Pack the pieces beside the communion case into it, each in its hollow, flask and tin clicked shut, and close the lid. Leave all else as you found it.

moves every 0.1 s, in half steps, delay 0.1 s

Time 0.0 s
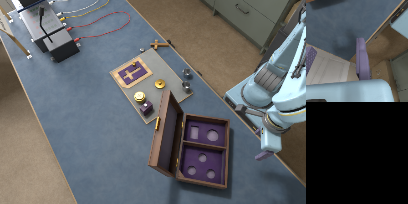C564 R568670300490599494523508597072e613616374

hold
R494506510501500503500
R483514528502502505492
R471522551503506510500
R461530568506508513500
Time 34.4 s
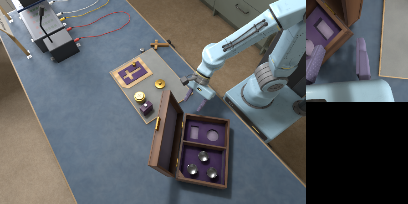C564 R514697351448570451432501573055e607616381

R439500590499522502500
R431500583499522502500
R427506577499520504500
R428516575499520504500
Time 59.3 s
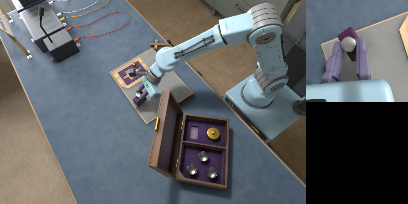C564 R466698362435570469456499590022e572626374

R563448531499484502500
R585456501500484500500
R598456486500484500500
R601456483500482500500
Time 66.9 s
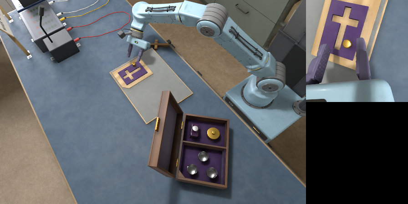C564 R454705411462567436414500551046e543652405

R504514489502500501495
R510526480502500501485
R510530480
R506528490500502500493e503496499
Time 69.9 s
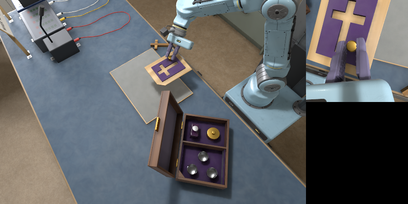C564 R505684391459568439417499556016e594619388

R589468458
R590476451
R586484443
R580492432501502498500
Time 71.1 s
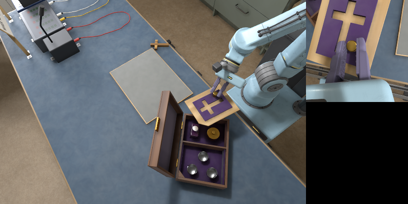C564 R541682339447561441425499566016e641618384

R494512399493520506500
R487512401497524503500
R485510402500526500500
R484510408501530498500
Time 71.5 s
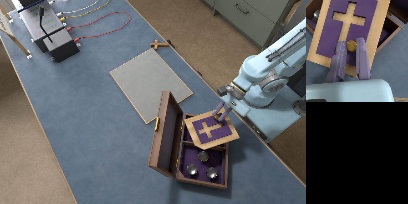C564 R539685318436558450438499578016e632617381

R486510415501532496500
R487510424502532494500
R488514431503532493500
R490522438503534493500
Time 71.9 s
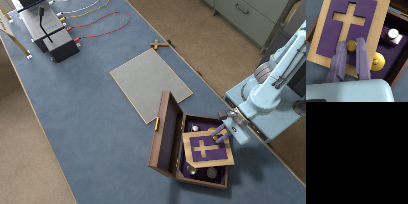C564 R536688301428562468459500591016e613616375

R492528450503532493500
R493532467502522494500
R498532484501512496500
R500520496501506498500
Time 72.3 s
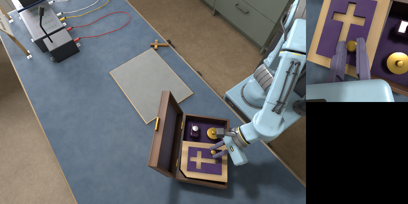C564 R535695293427565482475499597016e597619367

R498506499500502500500
R500500500
hold
R500500500499500502500
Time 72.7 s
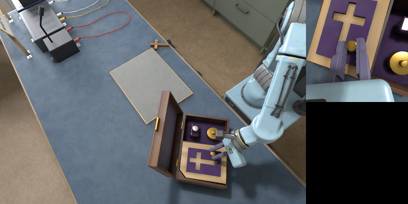C564 R534696293427566482476499597016e596619366

R500500500496502511500
R501502498493504519500
R501504496493502517500
R501506498496500509500
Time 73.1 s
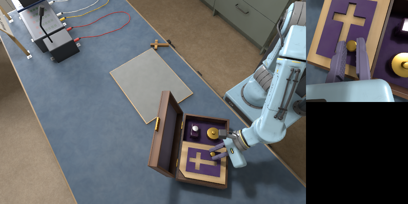C564 R535696292420557481478501598016e596619365

R500508500499500504500
R502510501
R505508504
R506504507
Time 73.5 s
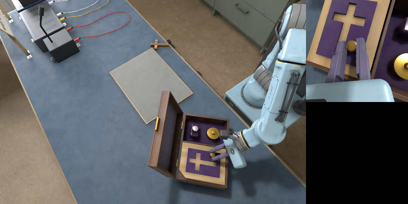C564 R535698293419556481478501598016e595620364

R505506504
R504510501501500498500
R504514501504500495500
R502512501505500493500e485504501
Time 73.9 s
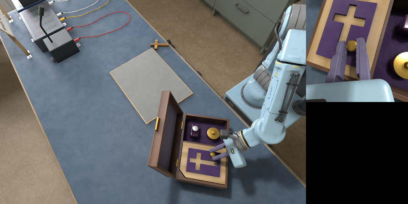C564 R535700293420556481478501598017e594620363

R500512500505500493500
R498510499504500495500
R499508497
hold
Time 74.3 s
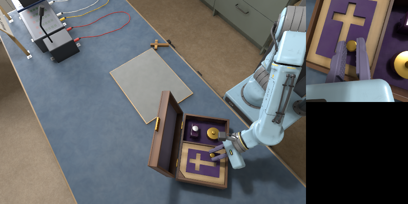C564 R535702293421559483478499598016e592621363

hold
R500500500500500500500
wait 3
R498500499500500500510
R498500499500500500505
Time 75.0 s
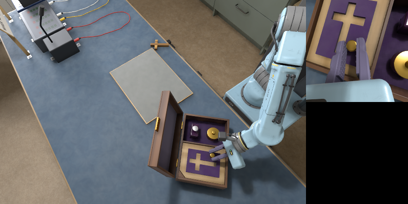C564 R535702293421559483478499598017e592621363

hold
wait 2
R501498503
R499492508
R495476524
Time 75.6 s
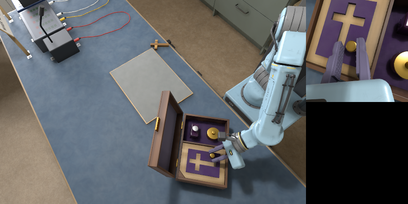C564 R535701293421559483478499598022e593620364

R488466542501502498523
R480472574501504498500
R470488598501506498500
R467498612501506496500
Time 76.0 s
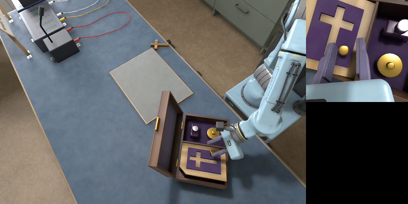C564 R532695304422560483479500598047e606617372

R466504614501506496500
R471502607501506496500
R472500605501508496500
R469500608500508496500
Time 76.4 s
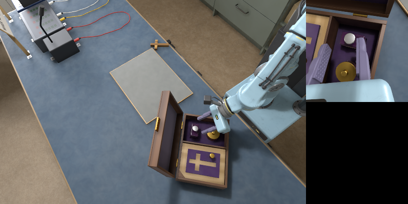C564 R525695329423562488484499599045e617616377

R469500608500506496500
R469502606501506496500
R469500606501508498500
R469500606501508498500
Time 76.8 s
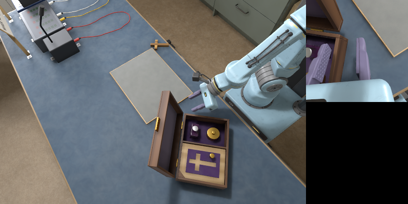C564 R519696353424564491489500599045e620616379

R469500606501506496500
R469502606500506496500
R469500608499508497500
R469500606501508498500
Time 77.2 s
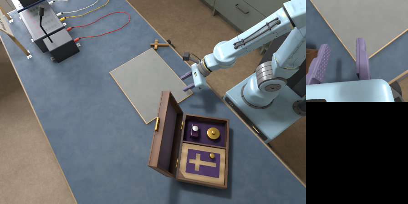C564 R512696376425566495493500600045e617616381

R469500606501506498500
R469500606501506498500
R469500608499508497500
R469500606
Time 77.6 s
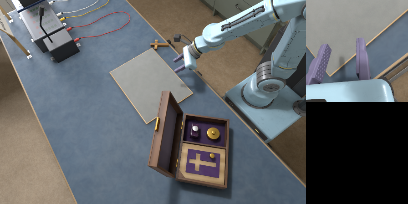C564 R506696400426568499498500600045e608616385

R469502606500506500500
R469508606500508500500
R470518604501506498500
R471534602501506498500
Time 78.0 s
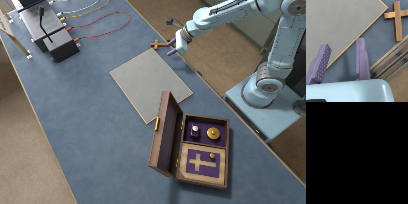C564 R499697423427568502503500600045e595618392

R473546592500506500500
R477552577500506500500
R482550562500504500500
R489540545500502500500
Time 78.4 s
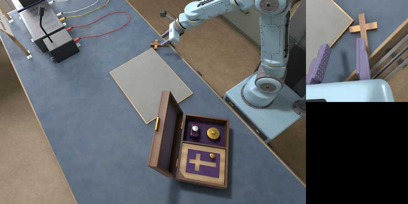C564 R494707442428569505507500600045e582624402

R493530529500502500500
R496514511
hold
hold
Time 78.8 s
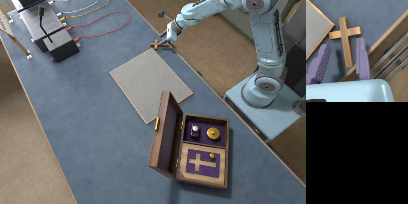C564 R493713448428569506508500600045e578626405

R494510489500500500496
R488520480500500500484
R488524480
R493522484500502500487
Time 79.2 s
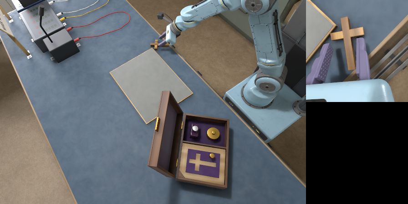C564 R491715445428570506508500600030e576627405

R495518490
R498512495
hold
hold
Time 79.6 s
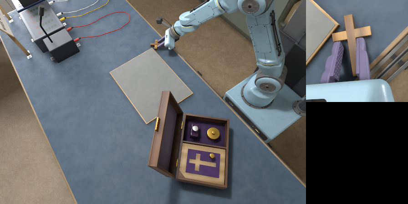C564 R490719443428570506509500600023e575628405

hold
R500500500500500500477
hold
hold
hold
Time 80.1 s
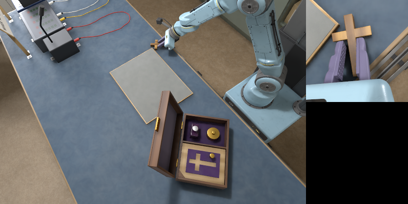C564 R490719443428570506509500600013e575628405

hold
hold
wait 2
R504478495
R510454485499500502500
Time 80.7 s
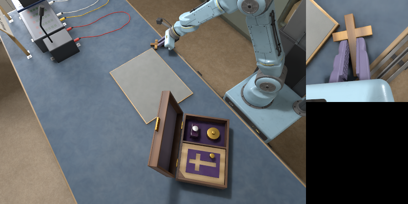C564 R490718443429570506509500600013e576627404

R523436464500500504500
R534434445502502507500
R544434427501502509500
R546444419502502507500
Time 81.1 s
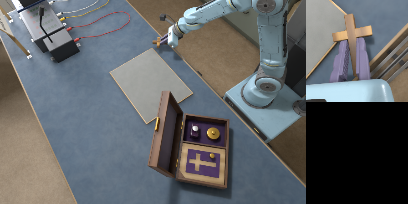C564 R496704434425566507510500600013e591620394

R547452413502500507500
R549454412501502509500
R549454412501502509500
R547456411502502507500
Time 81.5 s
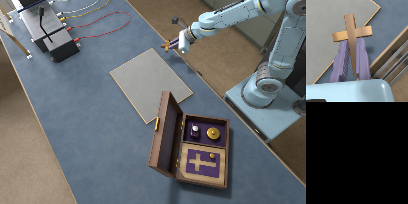C564 R507693415421561509511500599013e612616384

R544458410500502504500
R539460406500502504500
R530464402500502504500
R523468397500502504500e552506488
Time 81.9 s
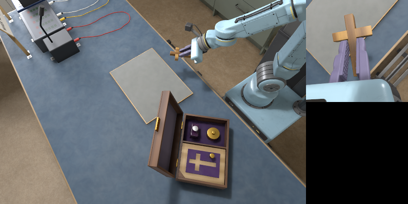C564 R516684394419557510513500599013e630616380

R517472397500502504500e534506485
R514474394e520504493
R512474393
R510474392500500500500
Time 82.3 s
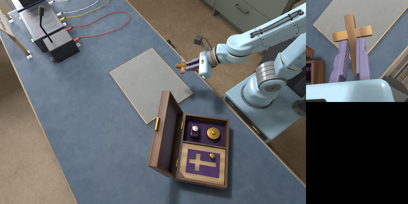C564 R519678371417555511514500599013e635617379

R508476391500502500500
R509476394501502498500
R511476395500502496500
R510478392500502496500
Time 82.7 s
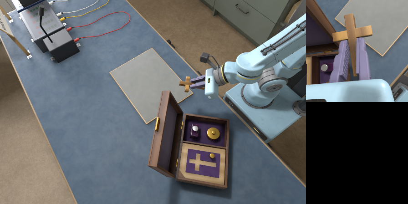C564 R521672347418556513515500599013e629616378

R510486392500502496500
R510496392498502495500
R510512392498500493500
R509528394498500493500
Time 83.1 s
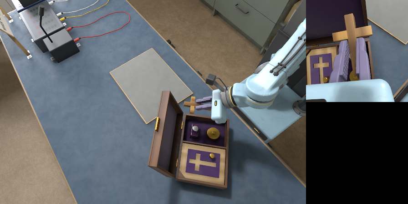C564 R524670323421559513517500599013e612616375

R511540399498502493500
R510550403499502491500
R508560409499502491500
R509568417498502493500e413536438
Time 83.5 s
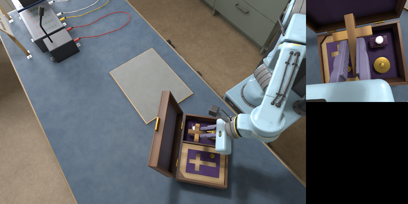C564 R526680301425564514518500598013e589621364

R509572433498500495500e428536442
R506570453500500496500e448532452
R503560475500500496500
R501546492
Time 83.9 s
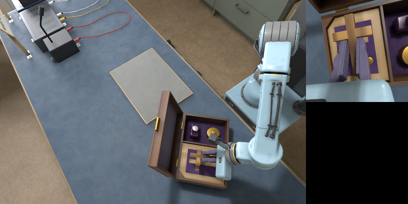C564 R527695288428567514519500598013e577628353

R500524500
hold
hold
hold
R500502500
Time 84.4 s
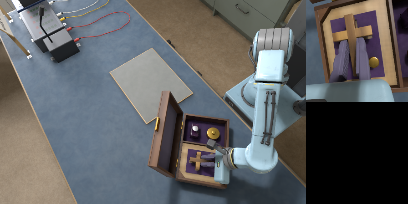C564 R527700287428568514519500598013e576629353

R503506499501502498500
R503510499
R501510498502500501500
R500508500502500501500
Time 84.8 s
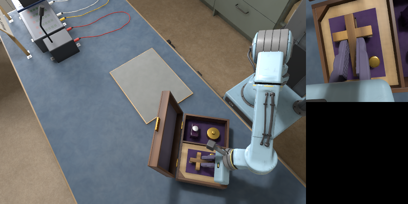C564 R527701287428568515520499598013e575630351

R500508500
R500510500
R500510500
R500510500
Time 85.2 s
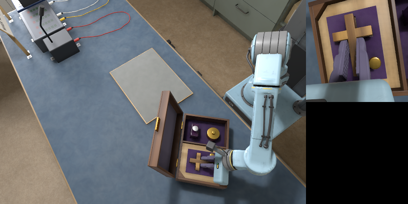C564 R527703287428568515520499598013e574630351

R500510500
hold
R502504501
hold
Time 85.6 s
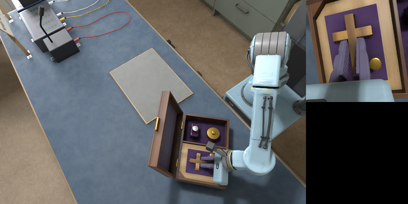C564 R527704287428568515520499598013e574631350

R500504500
hold
R500500500500500500500
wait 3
R500500500500500500510
R500500500500500500505
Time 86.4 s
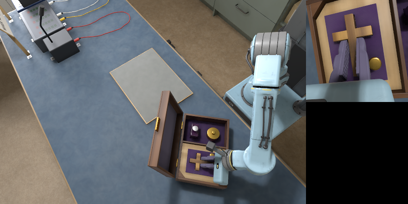C564 R527704287428568515520499598014e574631350

hold
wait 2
R501498503
R500486506
R492464510
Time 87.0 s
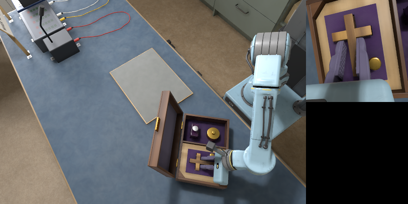C564 R527704288428568515520499598018e575630351

R481442516500500500540
R466428527500500500540
R453420538498500499540
R448420544498500499537
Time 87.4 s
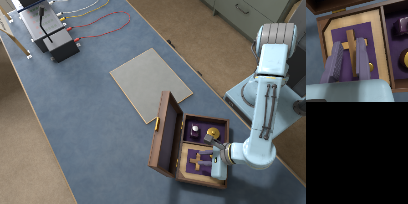C564 R522691292428568515520499598035e580625359

R446420545
R444420545
R444422545501498498500e507492533
R446422545
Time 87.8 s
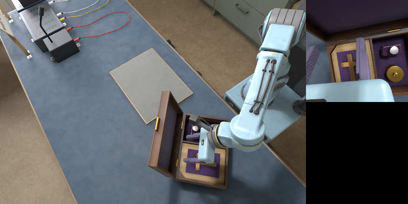C564 R510673302429569514520500598066e584622367

R446426545500500500500
R452432539
R461444534
R471458525
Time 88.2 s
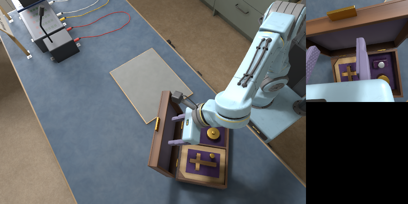C564 R499657312429569514519500598066e584622370

R482472514
R491488507
hold
R500500500
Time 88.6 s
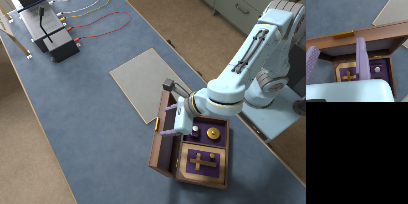C564 R496652315429569514519500598066e584622371

hold
R496506500
R486522499
R475534499
R473534498
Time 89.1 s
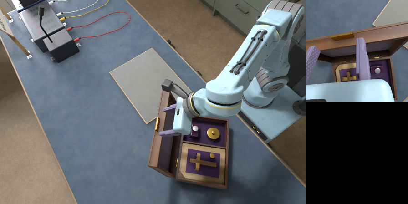C564 R494655315429569514519500598066e581623370

R478528500498500499492
R485522501
R489516500500500500487
R493506495
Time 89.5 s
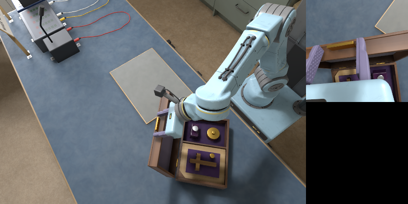C564 R489661315430570514519500598056e578624370

R497500492
hold
hold
R502500501500500500488
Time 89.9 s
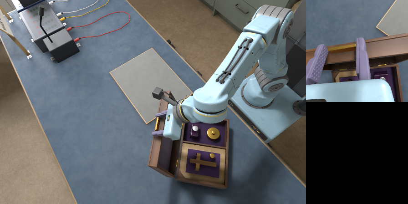C564 R489662314429569514519500598050e577625369

hold
R500500500
hold
R500500500500500500493
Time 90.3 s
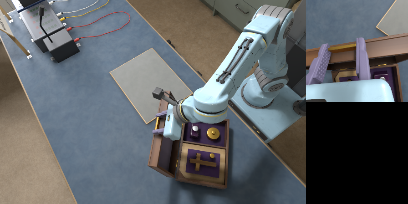C564 R489662314429569514519500598044e577625369

hold
hold
R511494498
R527490496
R546486492
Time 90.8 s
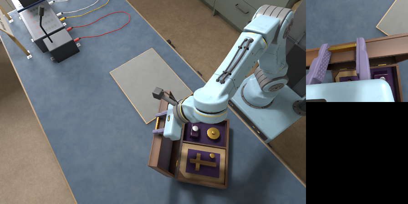C564 R490661313429569514519500598044e579624369

R558486488499500497500
R577488485
R591494482
R595504481499500497500
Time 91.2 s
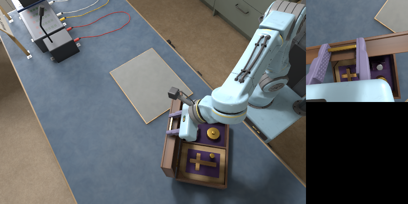C564 R505658311429569514519500598044e590620370

R593514481
R593524481500502496500
R591532482
R586542484
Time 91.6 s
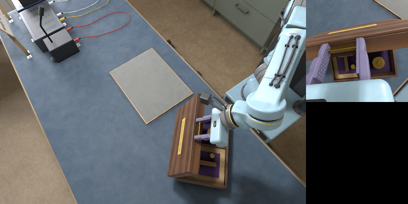C564 R525661307430570514520500598044e601617370

R581550484499498497504
R574558486
R569564488499500497500
R560570489e491502495
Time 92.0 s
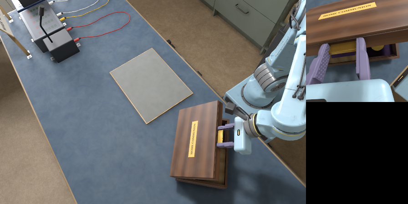C564 R542673303431571514519500598044e605617370

R550568492498500495500
R539564494
R529558496
R520548497
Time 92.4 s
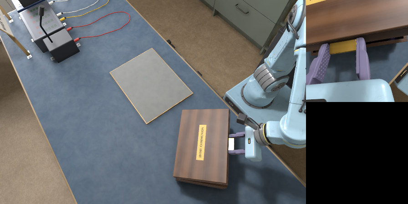C564 R552688301432572513519500598044e601618367

R516540498
R511532498
R509526499
R506520500
